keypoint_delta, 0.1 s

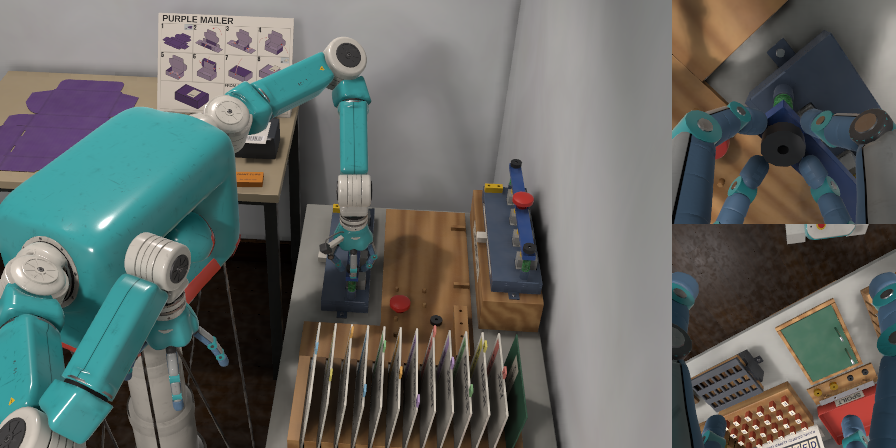R -237 986 891, 0 100 0, 98 0 20, 126, tips 0 -73 123, 72 0 123, 0 72 123, -72 0 123. L 48 1273 1451, 0 100 0, -100 0 -2, 34, tips 0 24 123, 24 0 123, 0 -24 123, -24 0 123. Base. Camera 1388, 1 62 78, 100 -1 0

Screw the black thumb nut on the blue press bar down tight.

R500500500 L500500500510500477489500523t500500500i500500500m500500500r500500500 B500500500
